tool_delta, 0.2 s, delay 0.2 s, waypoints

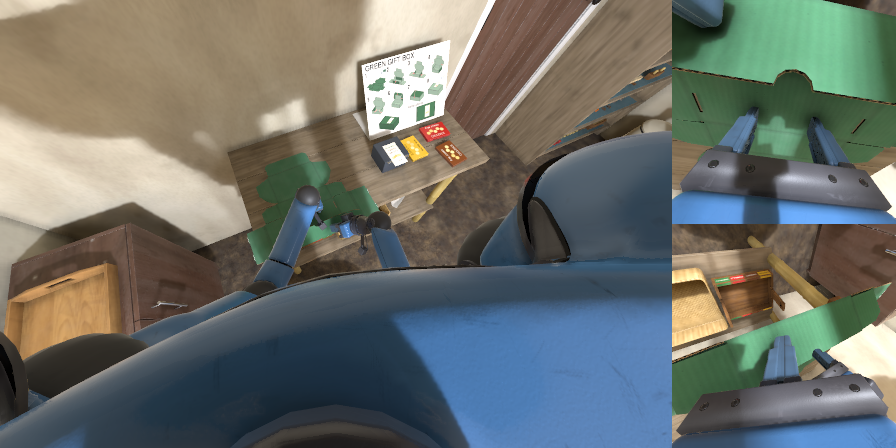R -8 793 321, -62 75 24, -71 -40 -58, 0. L -109 817 397, -10 97 23, -92 0 -40, 69. Base. Head -16 67. Camera 1635, 0 92 39, 100 0 0

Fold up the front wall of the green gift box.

R508504491500500501500 L504501508500501500501 B500500500
